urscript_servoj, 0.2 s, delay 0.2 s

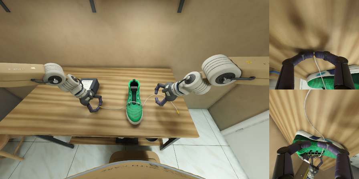R joints 100 40 -103 121 -50 -18 -19, 427 -122 102, 39 42 -82, -91 0 -42, 15, tips 0 -16 130, 0 15 131. L joints 100 40 -125 95 -41 17 -48, 412 226 3, -1 -38 -92, 96 -25 9, 1, tips 0 9 129, 0 -9 130. Torso joints 454. Base. Head 0 48. Camera 105 0 521, 67 0 -75, 0 -100 0
servoj([1.7388, 0.6919, -1.8032, 2.1202, -0.8663, -0.3145, -0.3334]) # right
rq_move(224) # right
set_thumb([0.000, -0.016, 0.130]) # right
set_index([0.000, 0.015, 0.131]) # right
servoj([1.7506, 0.7014, -2.1788, 1.6621, -0.7229, 0.2954, -0.8406]) # left
rq_move(252) # left
set_thumb([0.000, 0.009, 0.129]) # left
set_index([0.000, -0.009, 0.130]) # left
set_torso([0.454])
set_base([0.000, 0.000, 0.0000])
set_head([-0.0015, 0.8370])

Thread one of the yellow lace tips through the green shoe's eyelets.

set_thumb([0.000, -0.017, 0.130]) # right
set_index([0.000, 0.016, 0.131]) # right
rq_move(255) # left
set_thumb([0.000, 0.005, 0.127]) # left
set_index([0.000, 0.000, 0.125]) # left
set_base([0.000, 0.000, -0.0001])
set_head([-0.0021, 0.8348])
